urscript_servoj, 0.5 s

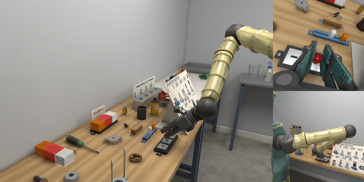R joints 107 55 31 139 7 65 116, 591 -259 929, 73 0 -69, 1 -100 1, 18. Torso joints 773. Camera 284 647 1435, 45 -84 -31, -88 -48 3
servoj([1.8732, 0.9626, 0.5448, 2.4186, 0.1167, 1.1326, 2.0227])
rq_move(213)
set_torso([0.773])

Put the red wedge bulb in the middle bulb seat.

servoj([1.8396, 0.9540, 0.5485, 2.4024, 0.0900, 1.1360, 2.0388])
rq_move(235)
